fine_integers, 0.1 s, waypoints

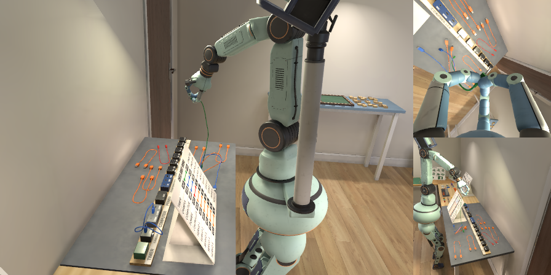R 351 -289 423, 39 -31 -87, 27 -86 43, 1, tips 0 -12 134, 0 1 127, -7 10 134. Base. Camera 191 1072 843, 6 -91 -41, -100 -8 4
35109,-28850,42308,26624,4880,4704,84,0,-1223,13390,24,54,12706,-731,1006,13361,0,0,0

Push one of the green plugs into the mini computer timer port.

40883,-27283,47539,26248,8341,4568,0,0,-122,12690,-281,-146,12603,68,-195,12462,11,-25,-6
